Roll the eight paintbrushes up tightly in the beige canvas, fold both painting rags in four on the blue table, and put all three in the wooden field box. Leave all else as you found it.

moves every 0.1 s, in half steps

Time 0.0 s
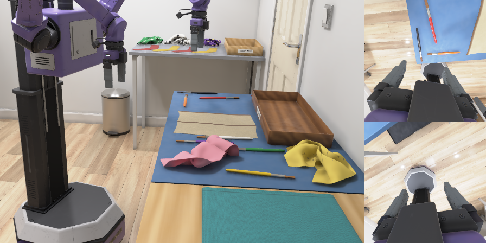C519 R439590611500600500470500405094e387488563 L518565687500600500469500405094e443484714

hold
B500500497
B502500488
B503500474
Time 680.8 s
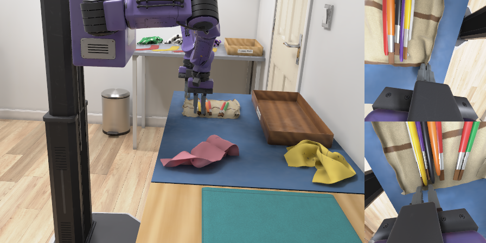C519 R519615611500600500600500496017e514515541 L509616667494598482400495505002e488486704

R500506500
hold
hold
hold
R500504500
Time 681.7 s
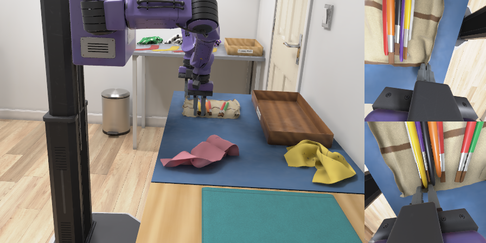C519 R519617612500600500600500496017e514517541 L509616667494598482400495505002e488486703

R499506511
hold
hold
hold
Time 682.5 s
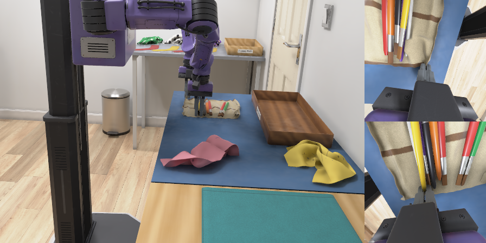C519 R519618613500600500600500496008e514518543 L509616667494598482400495505002e488486703

R500500500500500500497
hold
hold
hold
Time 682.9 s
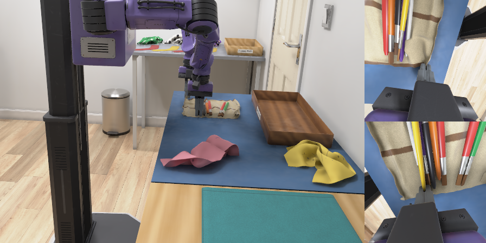C519 R519618613500600500600500496004e514518543 L509616667494598482400495505002e488486703

R500500500500500500497
hold
hold
R500500500500500500504
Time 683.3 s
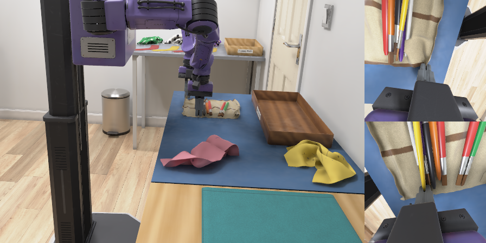C519 R519618613500600500600500496004e514518543 L509616667494598482400495505002e488486703

R500498497
R499498493
R499498487
R498496483
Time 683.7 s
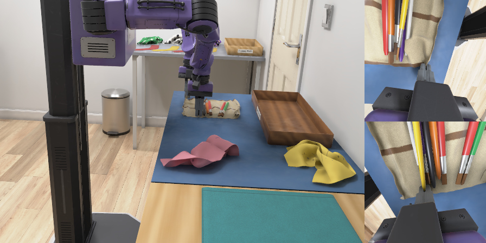C519 R519618612500600500600500496004e514518542 L509616667494598482400495505002e488486703

R499496477
R497496476
R496498474
R499498474e500500476
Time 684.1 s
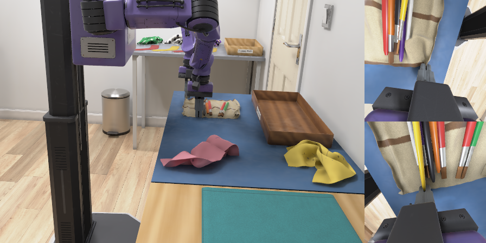C519 R519618608500600500600500496004e514516539 L509616667494598482400495505002e488486703

R499498474
R499498474
R497498476
R497498481
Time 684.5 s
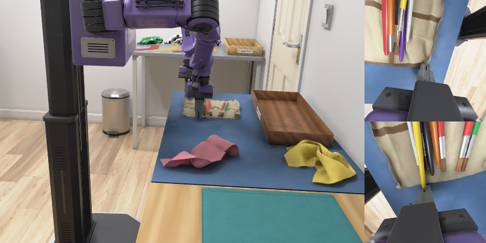C519 R519617604500600500600500496004e514516535 L509616667494598482400495505002e488486703

R499500487
hold
R500500497
hold
hold
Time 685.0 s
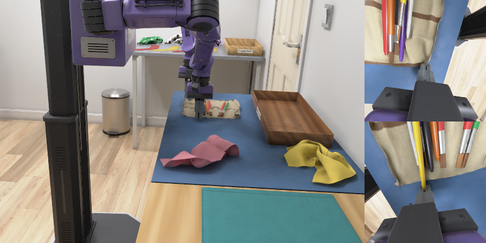C519 R519617603500600500600500496004e514515533 L509616667494598482400495505002e488486703

R499498496
R499498490503500500500
R498498483504500499500
R499496477507500499500
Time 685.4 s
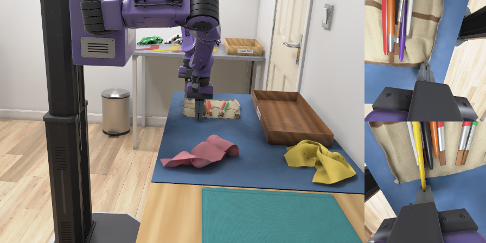C519 R519617601500600501600500496004e513515532 L509616667494598482400495505002e488486703

R498494483510500499500
R499492490513500499500
R499492498513500499500
R500492503513500499500
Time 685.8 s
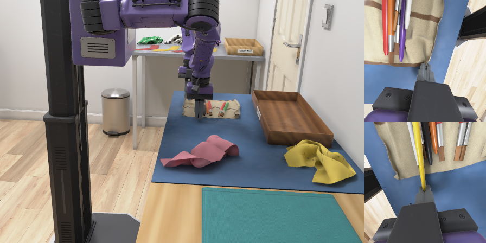C519 R519616599500600507600500496004e513514526 L509616667494598482400495505002e488486703

R500490503511500501500e495506473
R501490504511500501500e495508473
R500492503510502499500
R498494504507500499500
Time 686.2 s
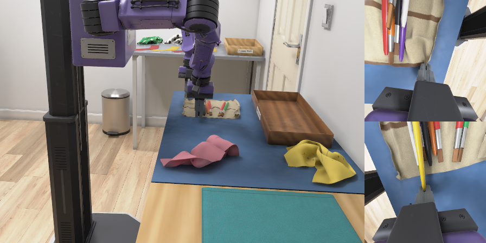C519 R519614600500599514600500496004e512515522 L509616667494598482400495505002e488486704

R500496503504500499500
hold
hold
hold
R501498504
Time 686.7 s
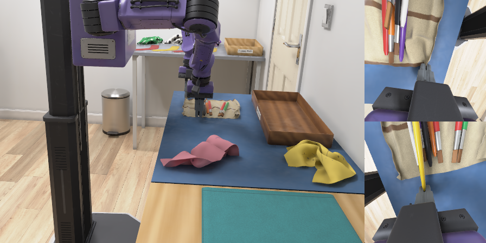C519 R519614600501599515600500496004e512515521 L509616667494598482400495505002e488486704

R502498509
R507496518497500500500
R511496525
R512494529494500500500
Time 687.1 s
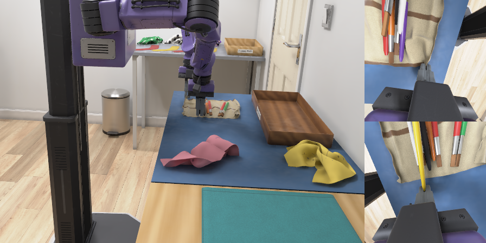C519 R520613603501599514600500496004e512515524 L509616667494598482400495505002e488486704

R512496532
R512498532494500500500
R512500532494500500500
R511502531492500499500e504510541
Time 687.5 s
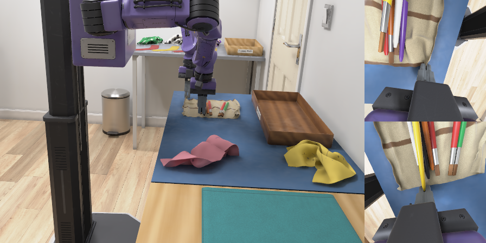C519 R522613608501599511600500496004e513515530 L509616667494598482400495505002e488486704

R509502529490500501500
R508506527489500502500
R510508526487500501500
R507510520490500501500
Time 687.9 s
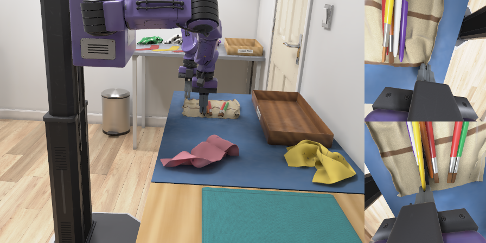C519 R523614613500600503600500496004e514516538 L509616667494598483400495505002e487486704

R505508514492500499500
hold
hold
hold
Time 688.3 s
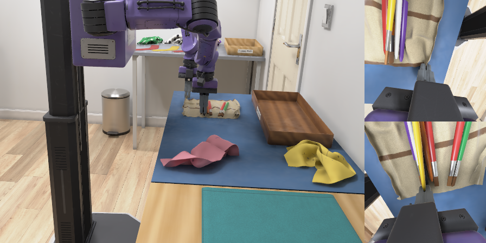C519 R524615614500600501600500496004e514517543 L509616667494598482400495505002e487486704

R500500500500500500510
hold
hold
hold
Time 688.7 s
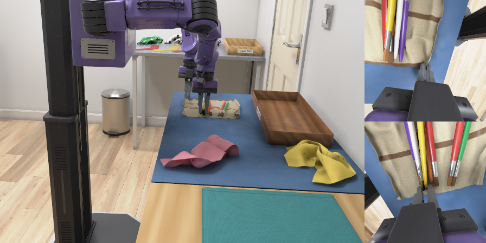C519 R524615615500600501600500496014e514517543 L509616667494598482400495505002e487486704

hold
hold
R500498500
R502494499500502500500
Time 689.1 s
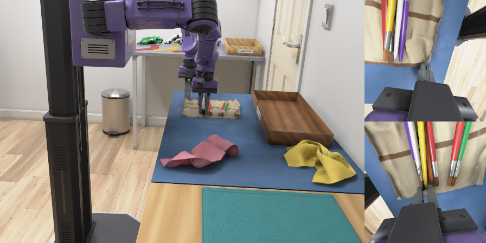C519 R524615615500600501600500496014e514517543 L509616667494598482400495505002e487486704

R503490497
R507482496500506500500
R513474497500508500503
R521474497500510500500
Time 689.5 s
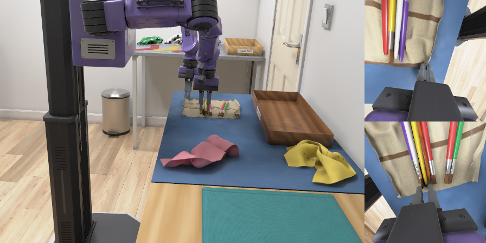C519 R525612614500600501600500492017e513515542 L509616667494598482400495505002e487486704

R531478499500510500506
R535486501500508500500
R540492503500508500506e501510504
R540498503500508500500e501512507
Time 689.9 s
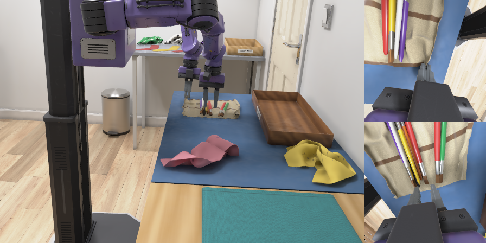C519 R531610614500600501599500487029e513514542 L509616667494598482400495505002e487486704

R541504504500510500506e501518510
R539508506500508500500e500518516
R536512505500510500500e500522516
R532518506500510500500
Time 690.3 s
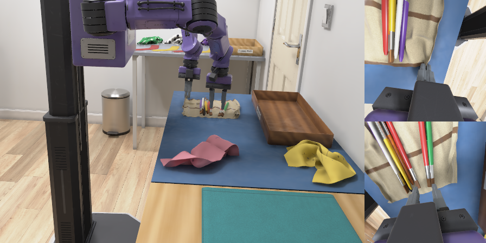C519 R537611615500600500598500483035e513517544 L509616667494598482400495505002e488486704

R528524505499510498500
R520522501499508498500
R510518499
R503510500
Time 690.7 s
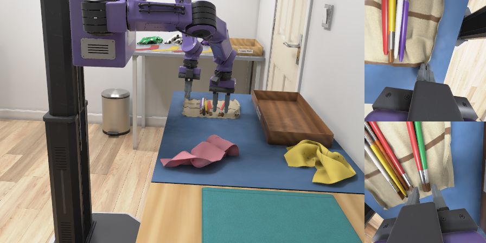C519 R541615616500600500597500478035e513521547 L509616667494598482400495505002e487486704

R500504500500502500500
R500502500
hold
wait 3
R500502500
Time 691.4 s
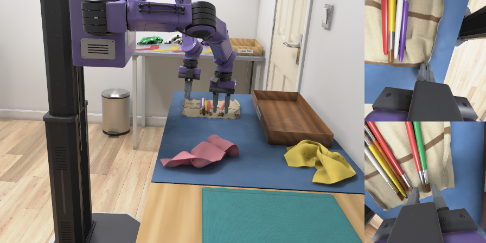C519 R541615616500600500597500477035e513521547 L509616667494598482400495505002e487486704

R500506500500500500497
R500512500
R500514500
R502514499
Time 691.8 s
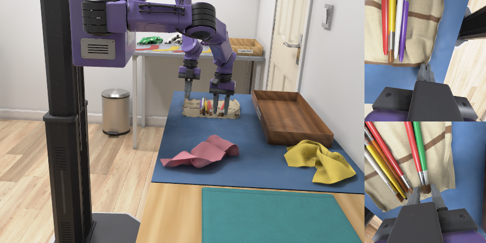C519 R541617616500600500597500477032e513522547 L509616667494598482400495505002e487486704

R502510499
hold
R500502500
hold
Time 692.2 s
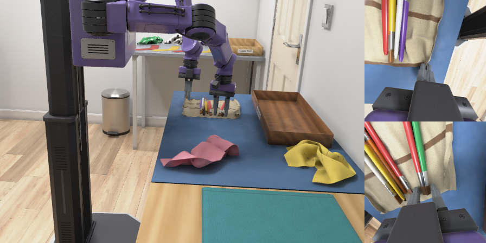C519 R541618616500600500597500477032e513523548 L509616667494598482400495505002e487486704

R500500500500500500496
hold
R500500500500500500496
hold
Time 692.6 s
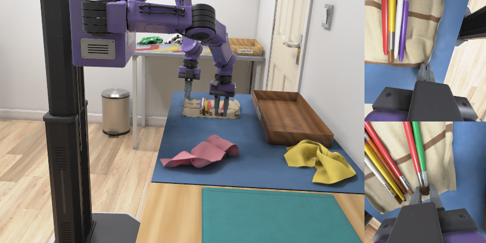C519 R541618616500600500597500477024e513523548 L509616667494598482400495505002e487486704

R500500500502500499497
hold
R500500500500500500496
hold
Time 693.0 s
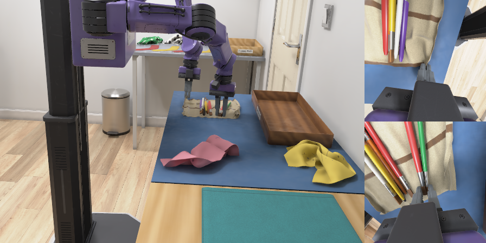C519 R541618616500600500597500477017e513523547 L509616667494598482400495505002e487486704

R500500500500500500496
hold
R500500500500500500496
hold
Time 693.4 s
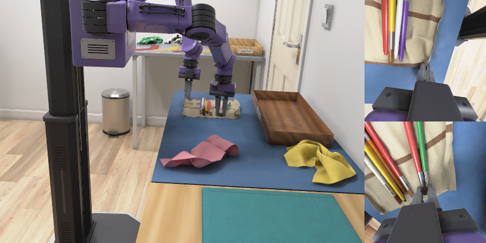C519 R541618616500600500597500477016e513523548 L509616667494598482400495505002e487486704

hold
hold
R500500500500500500505
hold
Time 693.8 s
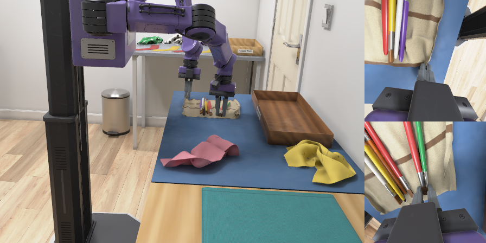C519 R541618616500600500597500477016e513523548 L509616667494598482400495505002e487486704

hold
hold
hold
hold
